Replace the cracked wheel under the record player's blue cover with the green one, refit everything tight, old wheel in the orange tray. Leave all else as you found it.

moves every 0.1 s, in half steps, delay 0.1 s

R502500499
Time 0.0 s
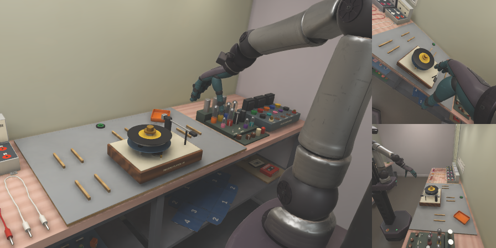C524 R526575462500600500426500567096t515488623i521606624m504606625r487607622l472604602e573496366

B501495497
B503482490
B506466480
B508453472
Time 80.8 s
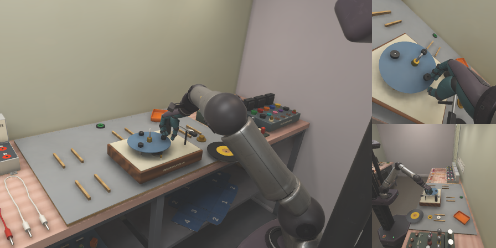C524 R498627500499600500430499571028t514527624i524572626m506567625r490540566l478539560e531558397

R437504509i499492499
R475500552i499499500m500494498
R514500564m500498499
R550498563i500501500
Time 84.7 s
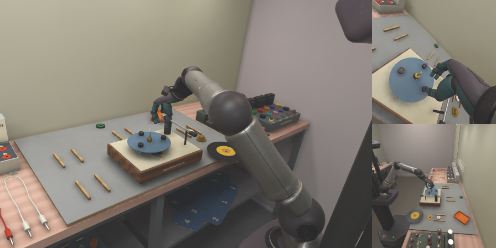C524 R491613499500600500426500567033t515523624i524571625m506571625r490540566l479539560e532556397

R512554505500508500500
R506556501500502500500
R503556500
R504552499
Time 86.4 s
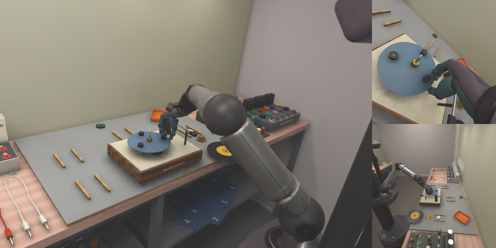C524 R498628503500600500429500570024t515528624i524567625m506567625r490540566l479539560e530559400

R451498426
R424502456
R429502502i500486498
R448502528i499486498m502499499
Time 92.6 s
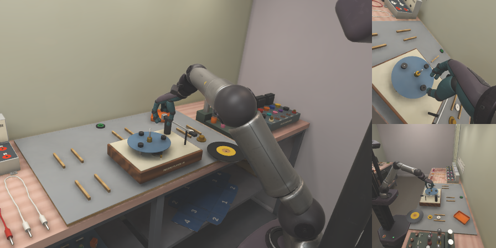C524 R492611500500600500414500551033t515523624i524570625m506571625r490540566l479539560e536554402

R502522499500574500500
R502522499501576502500
R503524500501574502500
R504536499501564502500
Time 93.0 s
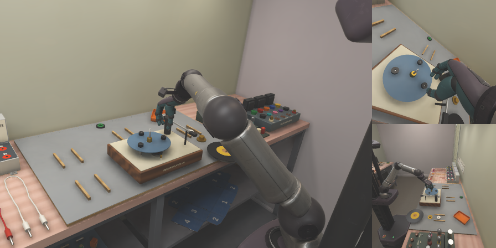C524 R493615500500600500441500581033t515523624i524571625m506571625r490540566l479539560e528560393

R503550500500550500500
R503558500500532500500
R503558500500518500500t500506500i500494500m500494500
R504540499500506500500t500512500i500488500m500488500
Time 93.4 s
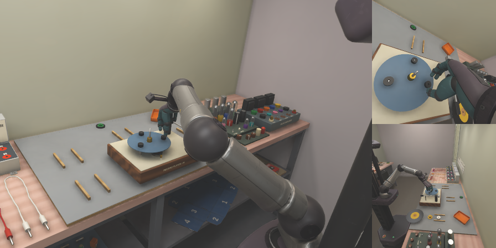C524 R493623500500600500470500596033t515523624i524571625m506571625r490540566l479539560e519571387

R502520499500498500500t500507500i500494500m500494500
Rt501511497i499495498m500496498r500500499l500500499
R503502500t502525490i498490496m499492495r500500497l500500497
Rt505538481i497483493m499484492l501500497
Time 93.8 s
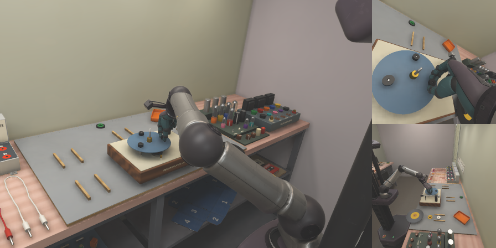C524 R493628500500600500472500596016t515531624i524562625m506562625r490540566l478539559e517573387

Rt505539479i497482492m499484492r500500497
Rt505539479i497480492m499483492r500500497l501501498
R503498503500496500500l501501498
R503498503500480500500r500500497l500500498e520470512
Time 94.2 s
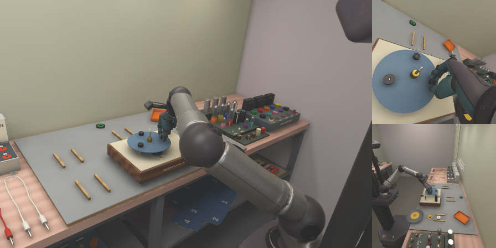C524 R493628499500600500472500596012t515534623i524560624m505561623r490540562l479540556e518573387

R503498503500458500500t505538480i495482492l500500498
R503498503500442500500t505536481i495483493m501486493r500501497l500500498
R504498505501436502500t504534483i496484494l500501498
R503498503501434502500t502533484m501487494r500501498l500501498
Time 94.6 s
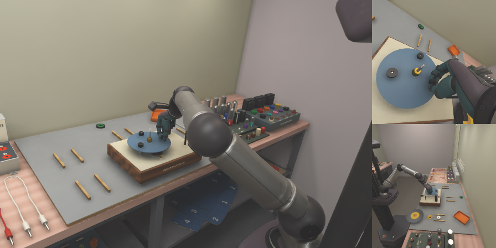C524 R493628499500600499454501589011t516534624i523560625m504559623r490540559l479540553e522566390

R503498503501438502500i497483493m501489495r500501498
R501498502501456502500t497531485m501491496l500501499
R500498500501476502500t495530486i498483493r499501499
R500498500t493529487i498483493m501493497r499501499
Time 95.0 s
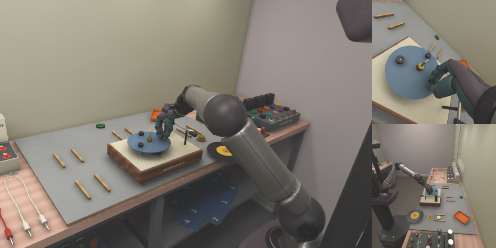C524 R493628500500600500427500568010t522534623i523561625m505557623r490542556l478541551e530558399

Rt491529487m501494497
Rt490528487i497484494r500501500
Rt495521492i498488496m500496498
R499498498500506500500t497507498i500496499m500498499
R499496498500512500500t500499500i500501500m500501500r500499500
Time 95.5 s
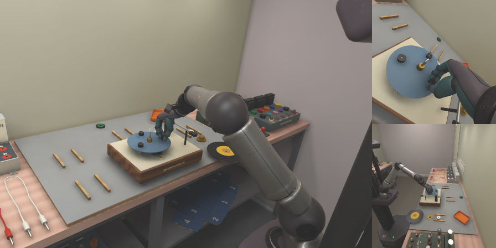C524 R493628500500600500425500566010t523534623i523561625m505557623r490543556l478542551e531558400

Rt499497500i500503500m500503500
R503496500500506500500t499496500i500505500m500506500
R517496514t495495500i500506500m501508501r500498503l501498502
R533498527t493496501i500503500m501508502r500499506l501497503
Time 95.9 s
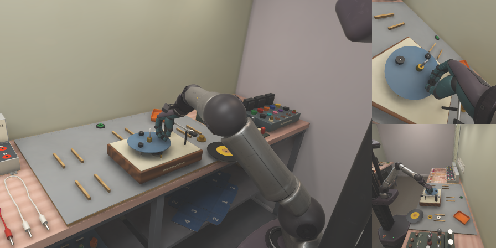C524 R493628500500600500429500570018t523530624i524565625m505560623r490542556l478542551e530558398

R540498511m501504502r500499505l500499504
R530498477i500499500l500499503
R491498440t498500500r500500502
R451498426r500500502l501500502
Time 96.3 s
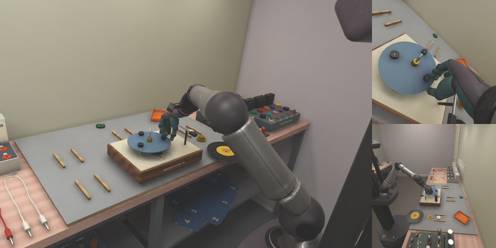C524 R498628502500600500429500570027t516526625i524568625m506567625r490540562l478539555e531557399

R426500458i501492499r500500502l501500502
R429502502i500486498r500500502
R460502536r500500502l500500502
R512500561i500499500r500500502
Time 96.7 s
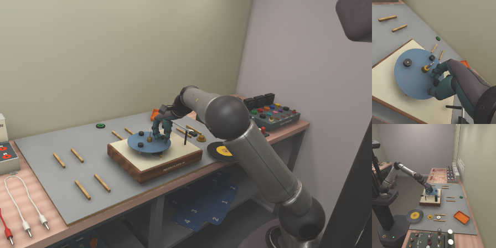C524 R489628495500600500429500571027t515526625i524567625m506569626r490540564l479539557e529559393

R549498566i500502501l500500502
R567498556e520490551
R568498516t490503499i500501500
R557498468t485505500
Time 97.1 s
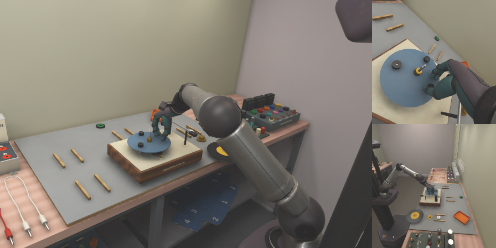C524 R491628503500600499428501570030t531522625i524567626m506567626r490540566l479539560e528560402

R499498418t492505499
R453498406t498501500
R426500452t499500500
R429502502t501500500i501488498
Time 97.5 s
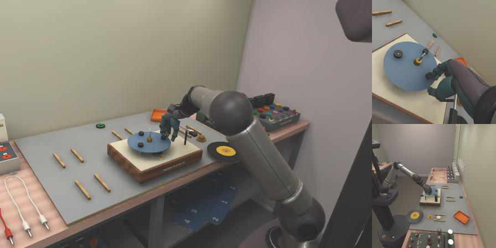C524 R497627498499600501430499572031t514527624i522578627m506567625r490540566l479539560e532556395

R459504535i500493499m502493498
R512500561t501500500i500499500
R551498564
R569498557i500501500
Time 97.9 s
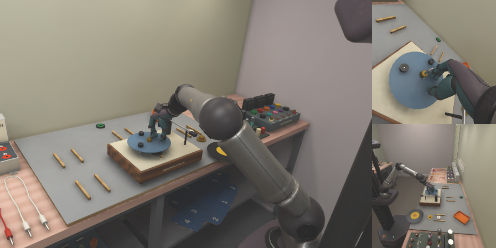C524 R488628500500600500429500570025t516526624i524566625m506567625r490540566l479539560e528560398

R569498518t490502500
R557498468t485504500
R499498418t492505499
R452498408t499501499
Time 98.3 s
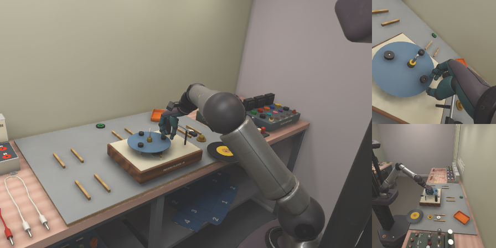C524 R498628504500600500429500571027t516525625i524567625m506567625r490540566l479539560e531558401

R426500452
R428502501t501500500i501488498
R447502526i500487498m503502500
R501500551i500497499
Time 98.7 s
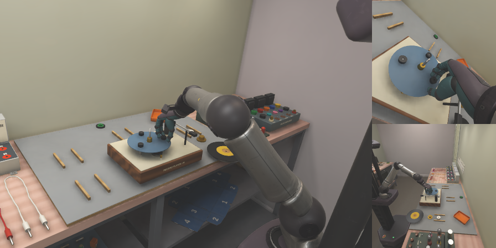C524 R491627497500600500430500571028t514526624i524569625m505569626r490540566l479539560e530558394

R549498566i500501500
R568498560i500502501
R569498518t492502500e526476515
R557498468
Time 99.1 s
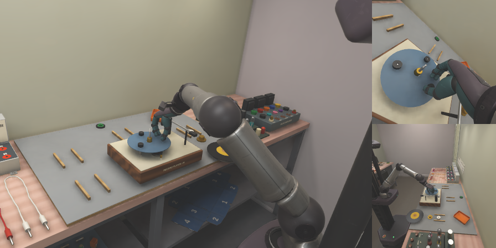C524 R491628503500600499428501570030t531523625i523567625m506568625r490540566l479539560e528560402

R499500418t492505499
R452498408t499501500
R426500452
R428502501i501488498
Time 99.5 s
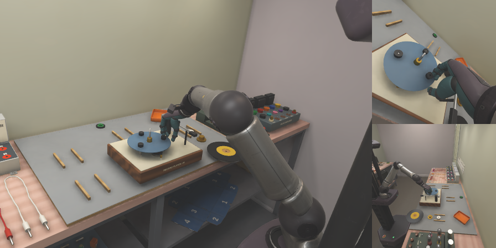C524 R497627498499600501430499572031t514527625i522578627m506568625r490540566l479539560e532556395

R448502528i500487498
R505500556i500497500
R549498566i501501500
R568498560i500502500
